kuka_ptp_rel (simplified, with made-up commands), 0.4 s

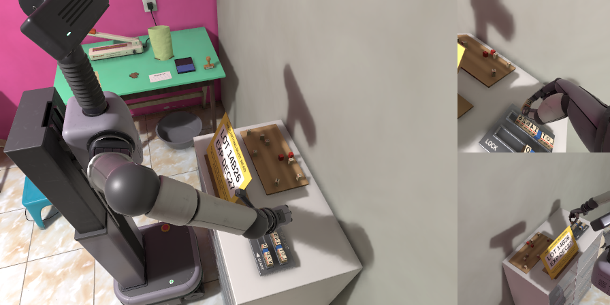R joints 159 44 -18 109 29 -19 -65, 471 -293 120, -2 38 -93, 100 6 1, 3, tips 13 29 104, 14 52 105, 6 38 53, -8 35 48. Torso joints 813. Base. Camera 264 -672 899, 14 63 -76, 97 -23 -2

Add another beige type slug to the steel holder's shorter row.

PTP_REL {A1 2.38, A2 5.55, A3 -5.03, A4 0.30, A5 -2.00, A6 1.77, A7 -3.66}
GRIP(0.0)
SET_ring({ring_x 0.0, ring_y 0.9, ring_z -0.9})
